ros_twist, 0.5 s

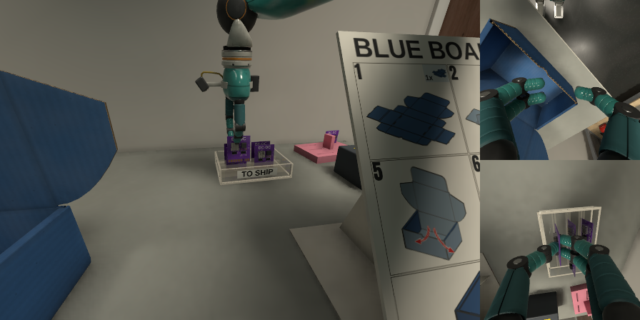R 440 -403 957, 9 -8 -99, 75 -65 12, 0, tips 0 -9 144, 12 6 146, -12 6 146. L 411 138 997, 0 0 -100, -2 100 0, 40, tips 0 29 130, 12 -28 130, -12 -28 130. Base. Head -51 22. Camera 166 -73 1070, 58 -73 -37, -78 -62 0

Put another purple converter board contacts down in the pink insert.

right_twist: {linear: {x: -0.033, y: -0.139, z: 0.091}, angular: {x: 0.00, y: -0.01, z: 0.03}}
right_gripper: {position: 0.000}
right_thumb: {thumb_x: 0.000, thumb_y: 0.007, thumb_z: -0.004}
right_index: {index_x: 0.000, index_y: -0.006, index_z: -0.004}
right_middle: {middle_x: 0.000, middle_y: -0.005, middle_z: -0.004}
left_twist: {linear: {x: 0.000, y: 0.000, z: 0.000}, angular: {x: 0.00, y: 0.00, z: 0.00}}
left_gripper: {position: 0.040}
left_thumb: {thumb_x: 0.000, thumb_y: 0.000, thumb_z: 0.000}
left_index: {index_x: 0.000, index_y: 0.000, index_z: 0.000}
left_middle: {middle_x: 0.000, middle_y: 0.000, middle_z: 0.000}
cmd_vel: {linear: {x: 0.000, y: 0.000}, angular: {z: 0.000}}
head: {pan: 0.00, tilt: 0.00}
